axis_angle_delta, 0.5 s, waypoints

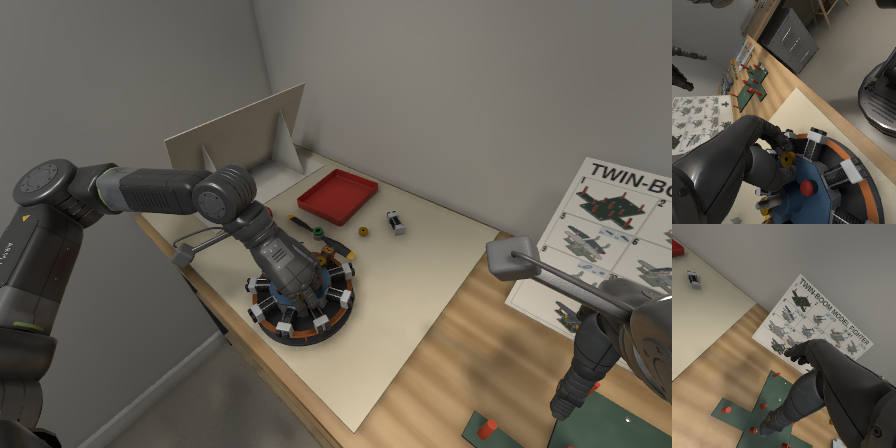R 528 -231 1074, 0 0 -100, 100 0 0, 96, tips 15 -12 123, 21 106 124, 4 106 125, -13 107 122, -28 104 102. L 442 128 940, 21 6 -97, 8 99 8, 19, tips 16 -28 125, 24 -62 126, 6 -62 126, -10 -40 66, -21 -39 60. Base. Camera 282 -156 1398, 51 53 -68, 67 -74 -8

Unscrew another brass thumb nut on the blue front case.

right position: -0.1 0.0 0.0; rotation: 0.19 -0.98 0.04 0.1
left position: 0.0 0.0 0.0; rotation: -0.06 -0.05 1.00 38.9; gripper: 0.2; thumb: 0.0 -1.9 -0.5; index: -0.1 0.6 -0.2; middle: -0.1 0.7 -0.3; ring: 0.0 0.0 -0.5; little: 0.1 0.0 -0.5
base: 0.0 0.0 0.0
